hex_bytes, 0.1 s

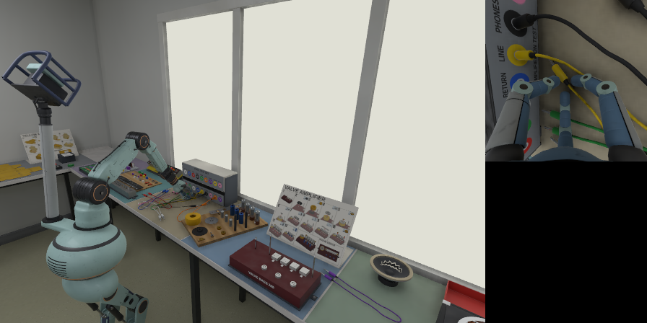R -361 839 1730, 60 79 17, -75 62 -22, 23, tips 0 -20 147, 17 8 146, -18 8 146. Base. Camera 857, 1 31 95, 100 -2 0

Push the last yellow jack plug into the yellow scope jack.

800800800800800800DDF8007BD80077E77E7EE88E77F7E5800800800
